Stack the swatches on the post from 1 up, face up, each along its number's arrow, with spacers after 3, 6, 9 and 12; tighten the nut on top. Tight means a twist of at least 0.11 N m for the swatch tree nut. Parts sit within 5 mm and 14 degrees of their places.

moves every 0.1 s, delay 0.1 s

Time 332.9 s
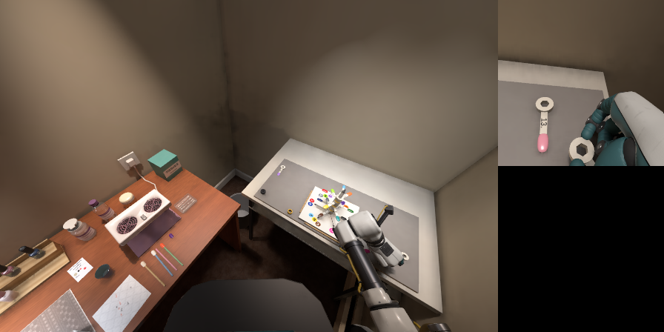C546 R628671304534591525559500419013t517527607i517565608m506544565r490541559l478541553e581626234

R487467520500478500500
R486468521500478500500
R484468523500478501500
R483470524501479501500
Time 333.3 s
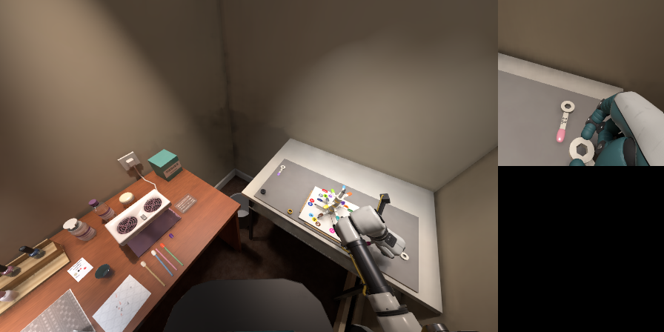C546 R623659311526591533579500438013t517527607i517565608m506544564r490542558l478542552e583625232

R482470526501479500500
R481471526501479500500
R480471527501478500500
R480472526501478500500
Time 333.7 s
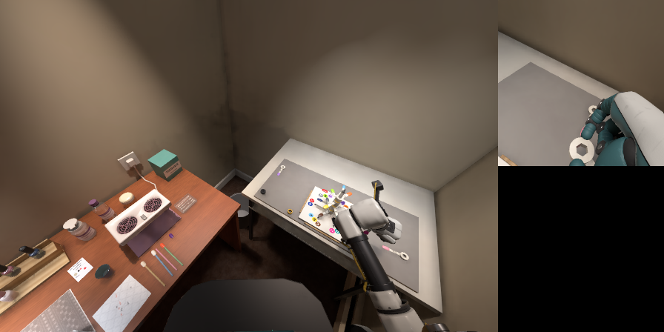C546 R616648321515591539593501463013t517527607i517565608m506544564r490542558l478542552e584624233

R481473526501478500500
R481474526501479500500
R480475526501479500500
R480477526501479500500
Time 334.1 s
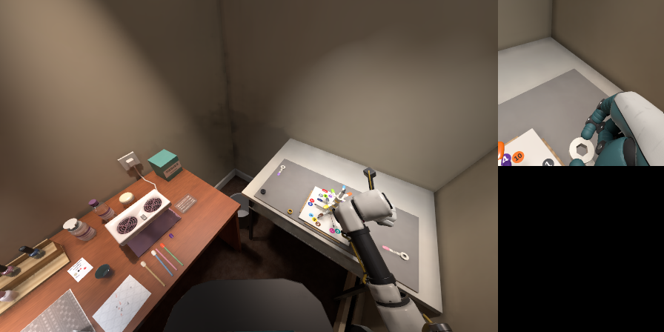C546 R609638331503590543600501491013t517527607i517565608m506544564r490542558l478542552e584624237

R480480526500478500500
R480482525500478500500
R481487523501478500500
R482492521501479499500
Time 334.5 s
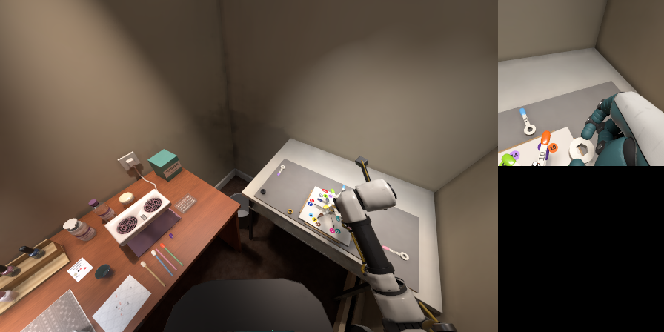C546 R601631340491590542598501519013t517527607i517565608m506544564r490542558l478542552e584624243

R485498518500481499500
R488503515500484499500
R492506510500488500500
R494505506500491500500
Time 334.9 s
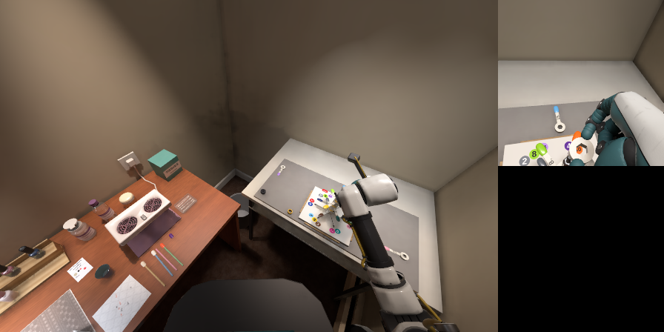C546 R595630347481591538590500543013t517527607i517565608m506544564r490542558l478542552e584623246

R497503502500495500500
hold
hold
R498499500
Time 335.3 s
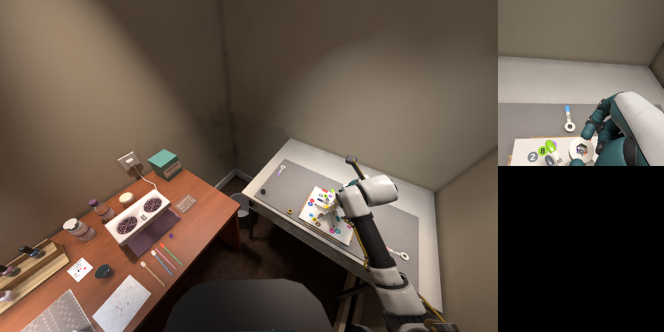C546 R594632349478591537586500550013t517527607i517565608m506544564r490542558l478542552e585623245

hold
hold
R498499500499500501500
R497501500498500503500
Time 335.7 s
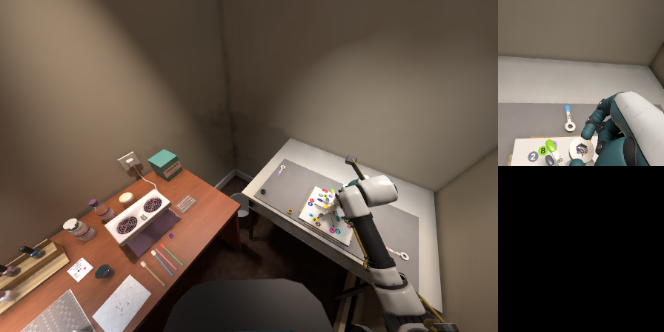C546 R593632349478590537586500550013t517527607i517565608m506544564r490542558l478542552e585623245

R498506500
R499511500
R499512499
R498510499
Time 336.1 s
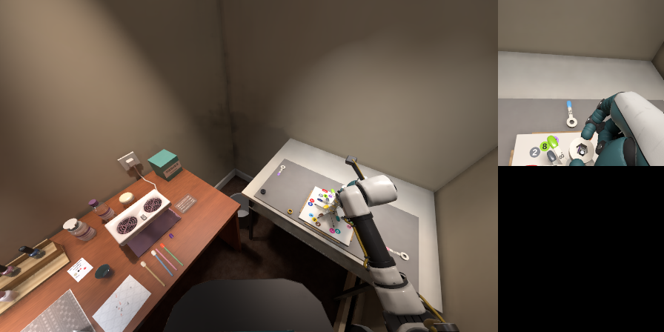C546 R593634349476591535586504550013t517527607i517565608m506544564r490542558l478542552e585623245

R499509500
R499510500
R499514500
R498518500
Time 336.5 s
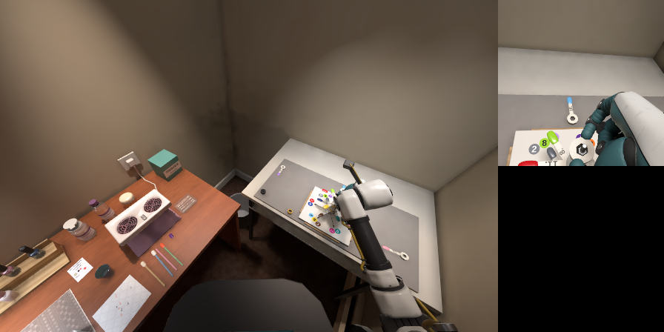C546 R593639349476591535586503550013t517527607i517565608m506544564r490542558l478542552e583624244

R498518500
R498515500t500502499i501496499
R499509500t500501500i500499500
R499504500t500499500i500501500
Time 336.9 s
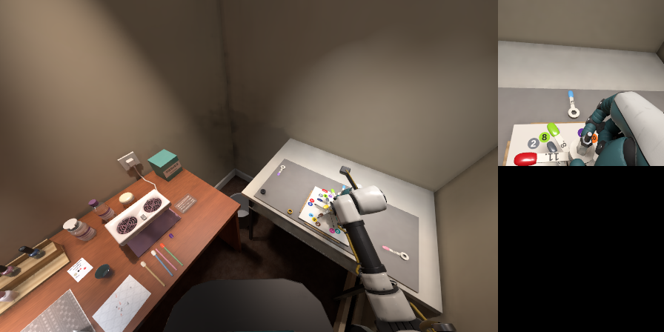C546 R593646349476591535586504550013t517527607i517565608m506544564r490542558l478542552e580626242

R499500500t500496500i500503500
Rt499494501i499505499
Rt499494500i499506499m500499504r500500502l500499502
Rt499498500m500500506l501498505
